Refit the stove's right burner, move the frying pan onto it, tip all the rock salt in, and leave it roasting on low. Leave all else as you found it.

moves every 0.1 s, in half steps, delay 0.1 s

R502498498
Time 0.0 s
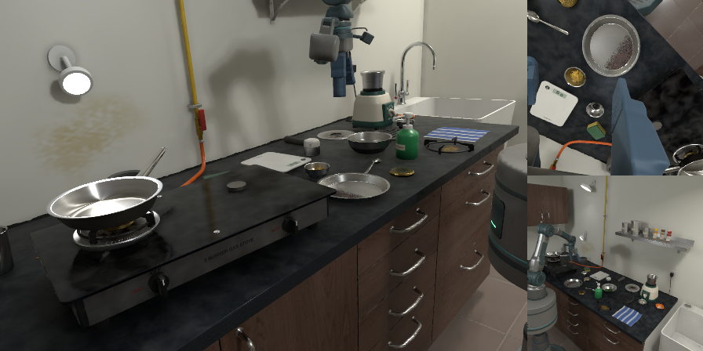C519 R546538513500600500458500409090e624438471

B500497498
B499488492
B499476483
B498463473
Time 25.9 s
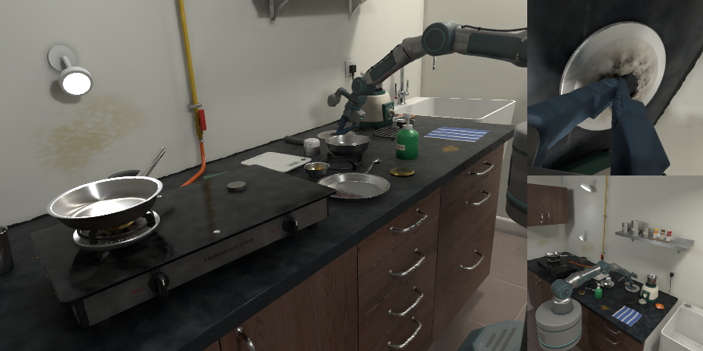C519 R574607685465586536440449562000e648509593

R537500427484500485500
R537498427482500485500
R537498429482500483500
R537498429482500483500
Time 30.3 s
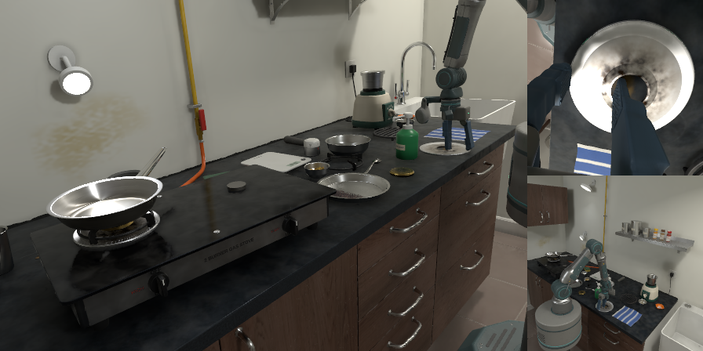C519 R660608598503600497430505571080e674455572

hold
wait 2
R500500498
Re498506500
Re501508494
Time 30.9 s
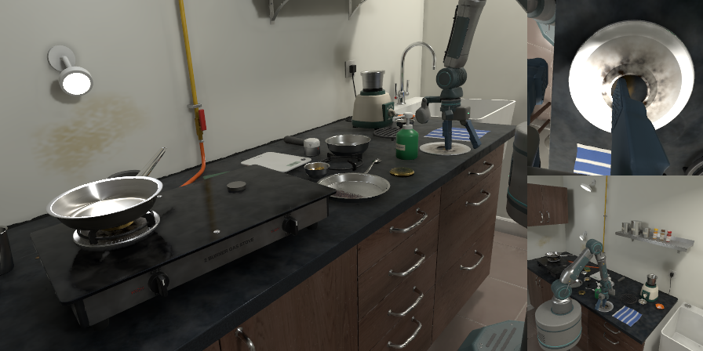C519 R660608598503600497430504571082e674455572

Re504512488
Re507514483
Re509516479
Re512518477
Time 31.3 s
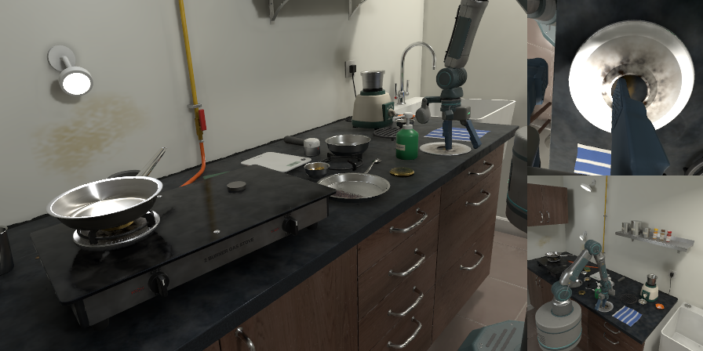C519 R660608598503600496430505571082e677456568

Re512520476
Re512522474
Re512522472
Re512524472
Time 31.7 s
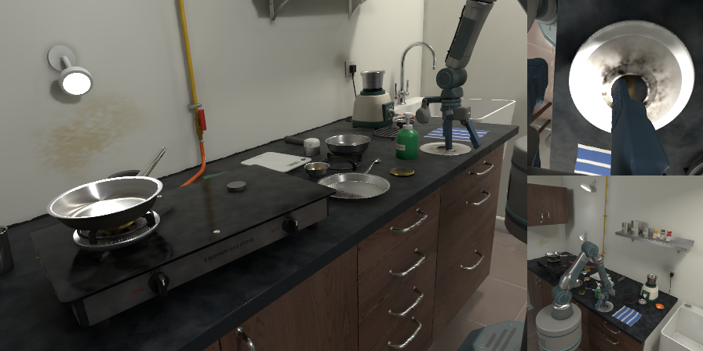C519 R661608598503600496430505571082e679459563

Re514526472
Re514526472
Re512526476
Re509524481
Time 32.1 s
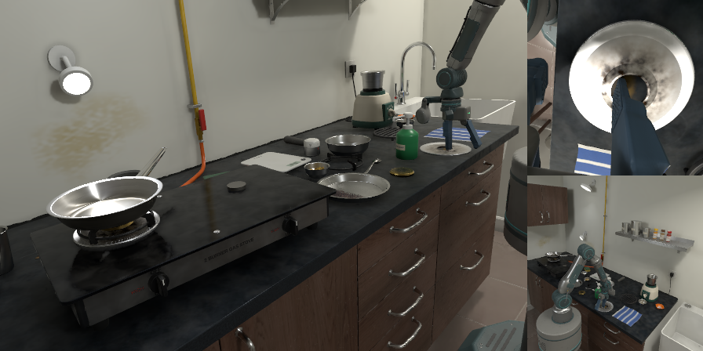C519 R661608598503600496430505571082e683463557

R497502504e506520485
Re504518488
hold
Re498510500
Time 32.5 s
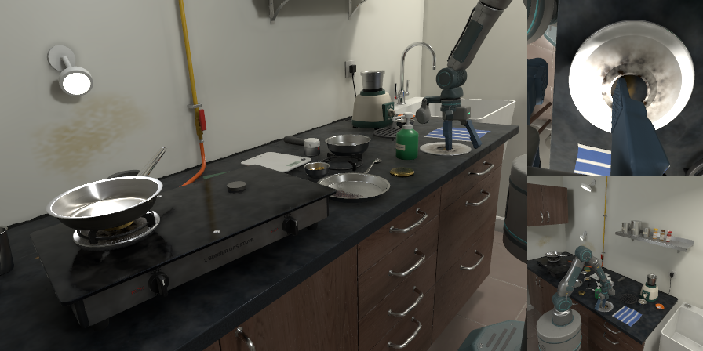C519 R661608598503600496430505571082e685466552

hold
hold
hold
R500502500505502505500
R503502496511502510500
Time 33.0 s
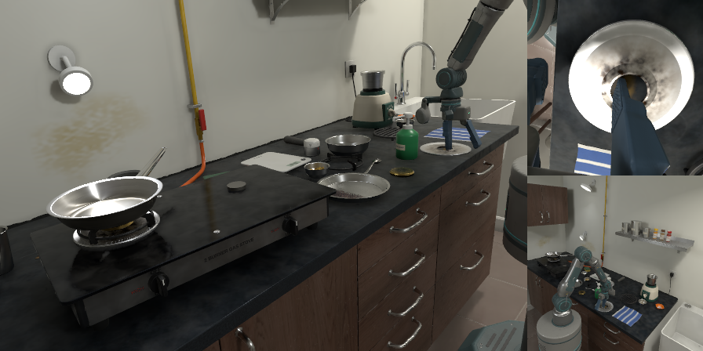C519 R661608598503600496430505571082e686467552

R505502493516502513500
R510502487518502515500
R519502479514502512500
R527502472511500510500
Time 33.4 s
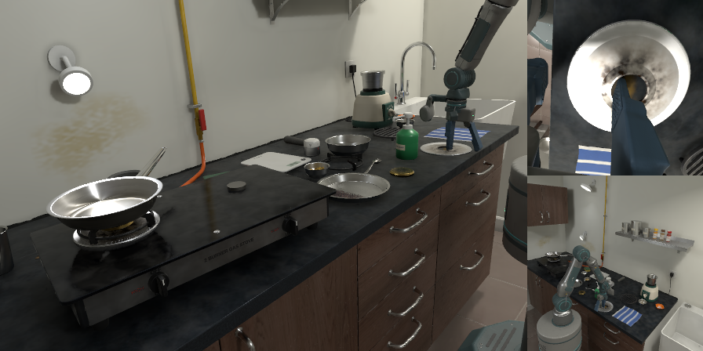C519 R661608597495600505430493571082e689465547

R527502472507500507500
R522502477507500507500
R515502484505502505473
hold
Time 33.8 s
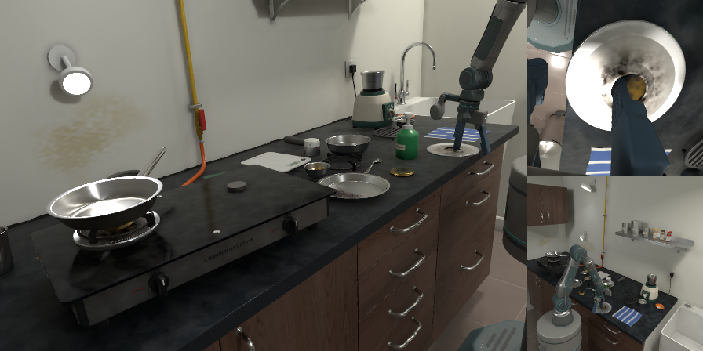C519 R666608593489599512431484570082e693462543

hold
R502502498498500498500
hold
hold
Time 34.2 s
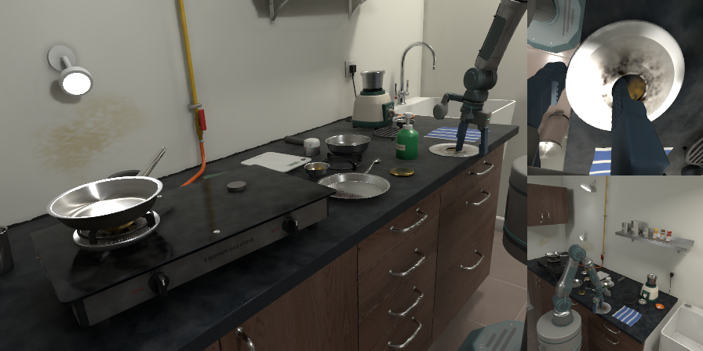C519 R667608591488598513431482571063e694462541

hold
hold
R500484500500500500500
R498464502
R492436511500498500500
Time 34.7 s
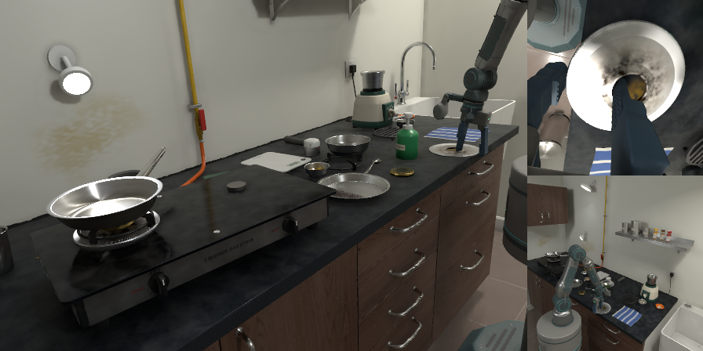C519 R667608591488598513431483571063e694462541

R485418516500496500500
R479402521500494500500
R471394520500492500500
R463390519500492500500
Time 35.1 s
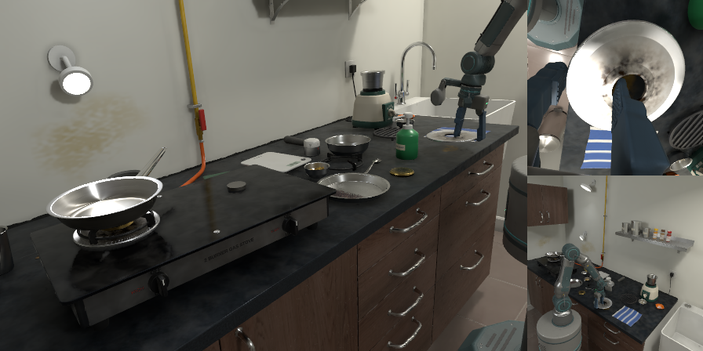C519 R664593594488599512430483569063e699458529

R455392515500492500500
R448396510500492502500
R440400507500492502500
R433406502500492502500
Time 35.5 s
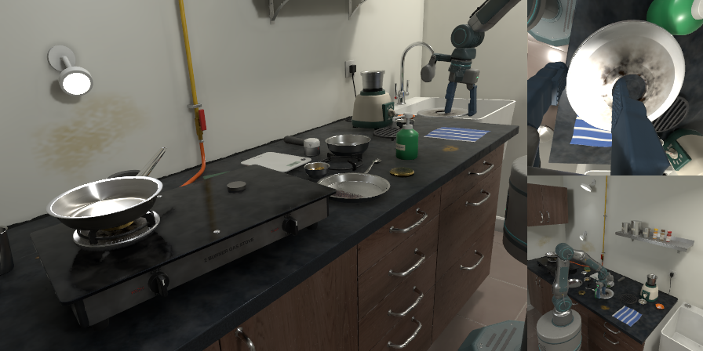C519 R656571597488599511426483565063e703457520

R426412497500492500500
R418420492500492500500
R411428486500492502500
R406438482500492502500
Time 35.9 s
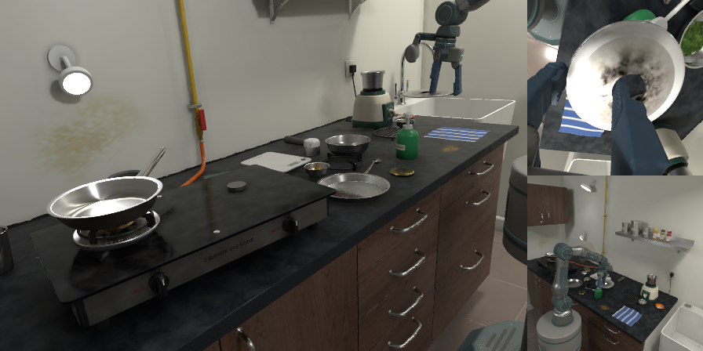C519 R639552597488599511422484560063e701457520

R401446475500492502500
R397456470500492502500
R396466466500492502500
R395478462500492502500
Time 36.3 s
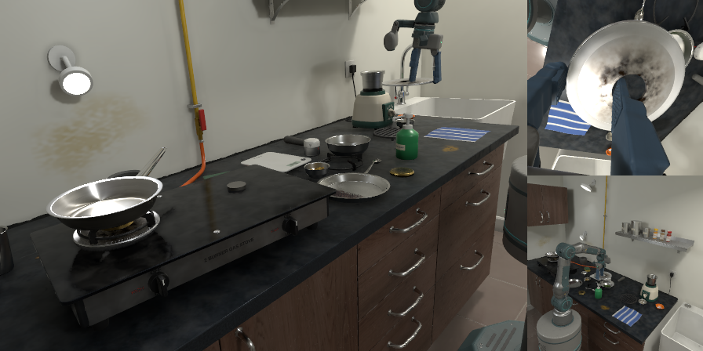C519 R621543593487599510419484556063e696458523

R395488458500492502500
R396500452500492502500
R399510448500492502500
R405524445500492502500
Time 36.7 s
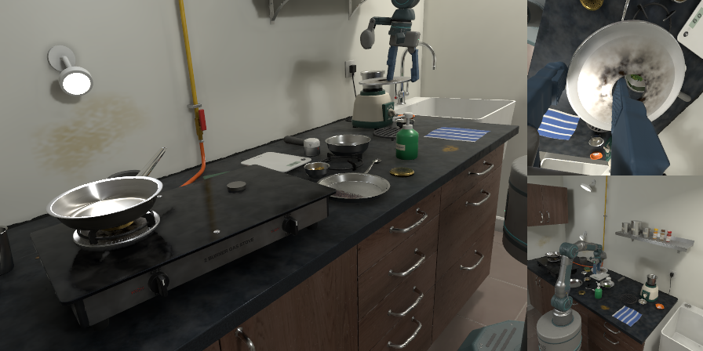C519 R597540583487599509416484551063e683461527

R409534444500490502500
R420548441500490502500
R428562439500492502500
R445576439500492502500
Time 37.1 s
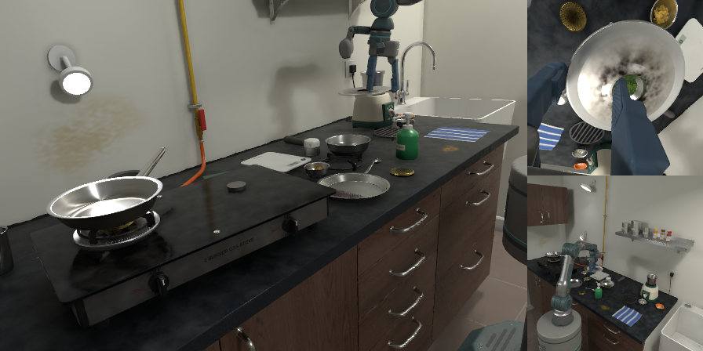C519 R581547573487599508413484547063e674464528

R460584441500492502500
R476586446500492502500
R487582452500494502500
R496564463500494502500
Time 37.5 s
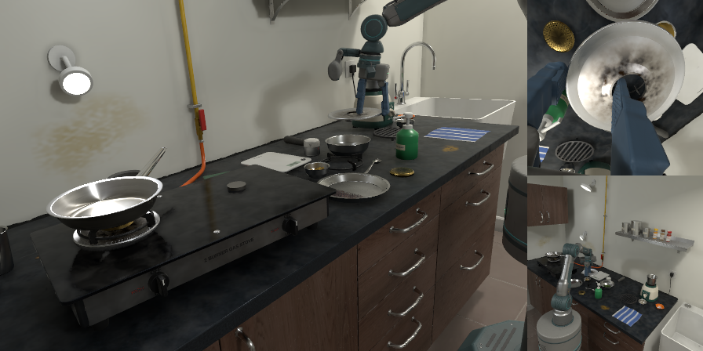C519 R571563561486599508411484542063e665467527

R502544476
R504518488
R505504497
hold
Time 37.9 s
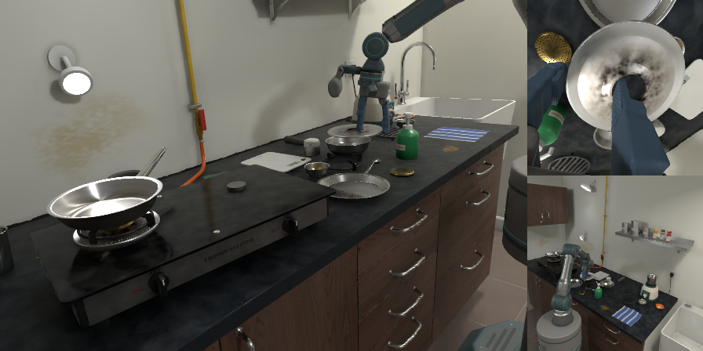C519 R570573555485599508410483540063e662468526

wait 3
R504496503
hold
R504496503
hold
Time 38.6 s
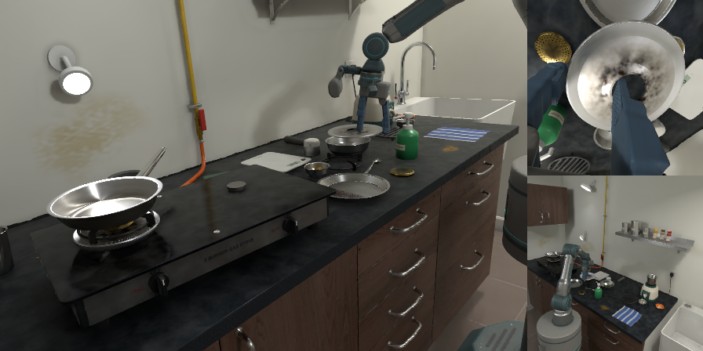C519 R570573556485599507410483540063e662468526

hold
B500502500
B500510500
B499521500
B499533500
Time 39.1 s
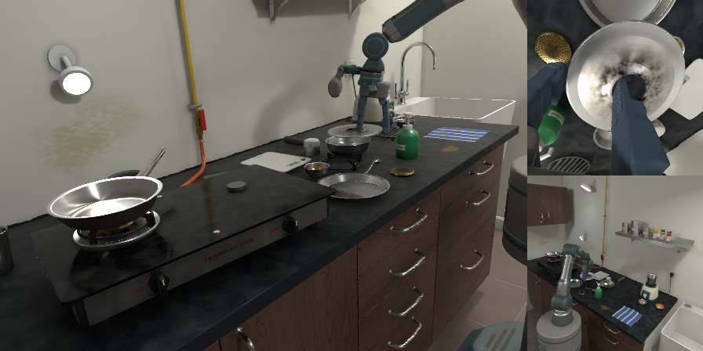C519 R570573555485599507410483540063e661468525

B498543500
B498553501
B498561501
B498567501
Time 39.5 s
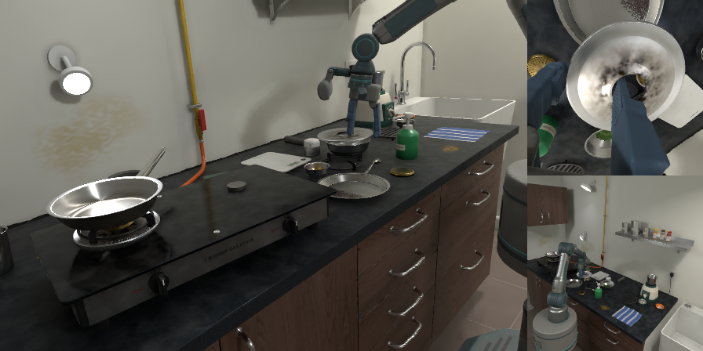C519 R556573541485599507410483539063e646468509

B497570500
B497572501
B497572501
B498571501
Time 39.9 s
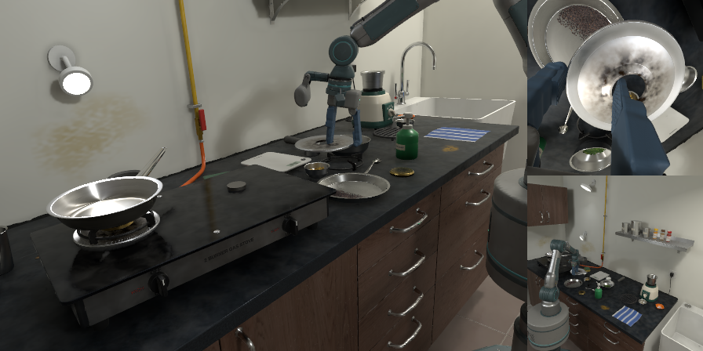C519 R537573520485599507410483539063e626468488

B498567500
B498561501
B498553501
B498545501
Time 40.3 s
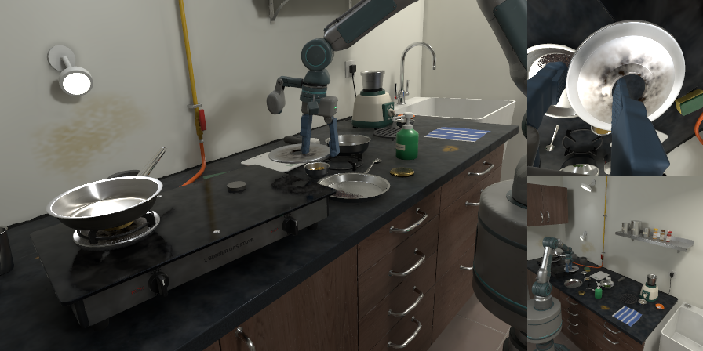C519 R520573503485599508410483539063e612468474

B499534500
B499523500
B500511500
R504496501498500502500
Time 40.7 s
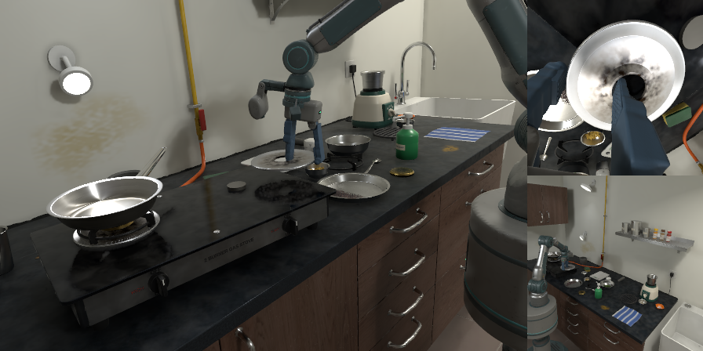C519 R510573492485599508409483539063e602468463

hold
R502498500
hold
hold
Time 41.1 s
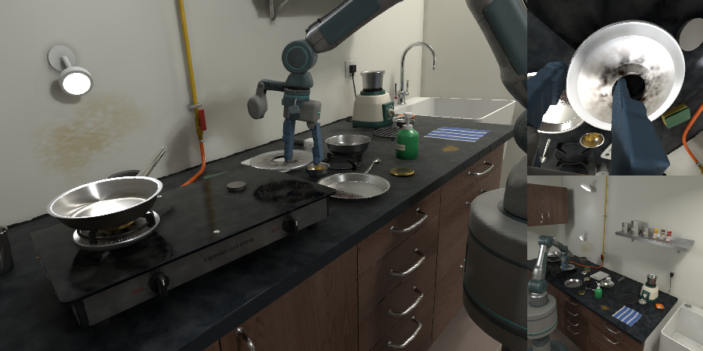C519 R510573492484599506410483539063e601468463

hold
hold
R489496494500498500500
R470494485500496500500
R445494473500494500500
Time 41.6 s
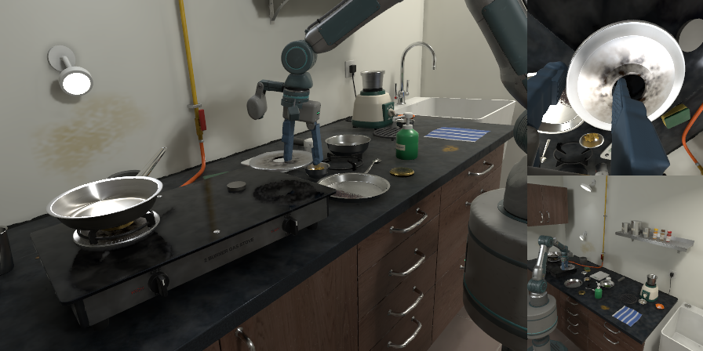C519 R509573492485599506409483539063e601469463

R428496467500492502500
R415500461500490502500
R411506460500488502500
R415514461500488502500
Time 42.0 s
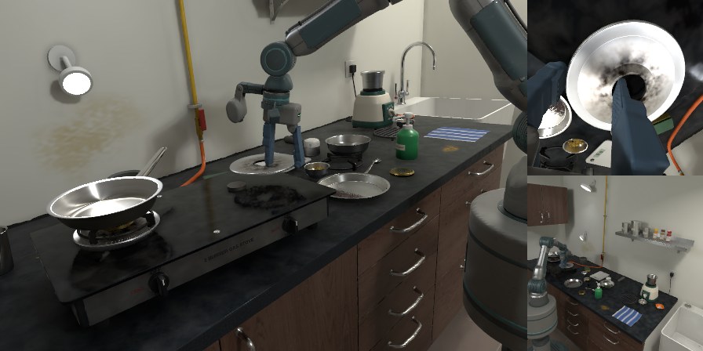C519 R495573485485599506407484534063e591474462

R428520467499490504500
R449520476499494504500
R470516485500496502500
R487506494
